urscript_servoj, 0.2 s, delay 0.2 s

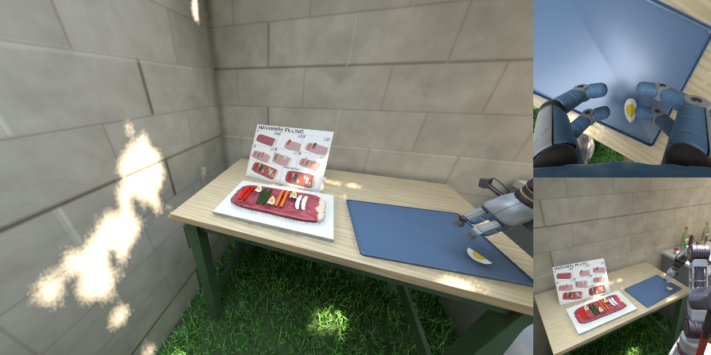R joints 56 24 102 27 48 7, 700 -425 85, 36 7 -93, 18 -98 -1, 35, tips 18 -26 130, 18 25 131, -18 25 131, -18 -25 131. Torso joints 309. Base. Camera 333 186 460, 89 -4 -46, -4 -100 0
servoj([0.9766, 0.4182, 1.7885, 0.4670, 0.8444, 0.1182])
rq_move(184)
set_thumb([0.018, -0.026, 0.130])
set_index([0.018, 0.025, 0.131])
set_middle([-0.018, 0.025, 0.131])
set_ring([-0.018, -0.025, 0.131])
set_torso([0.309])
set_base([0.000, 0.000, 0.0000])

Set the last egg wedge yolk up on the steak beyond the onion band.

servoj([1.0063, 0.4729, 1.7844, 0.4760, 0.8171, 0.0512])
set_thumb([0.018, -0.025, 0.130])
set_index([0.018, 0.026, 0.131])
set_base([0.000, 0.000, -0.0005])
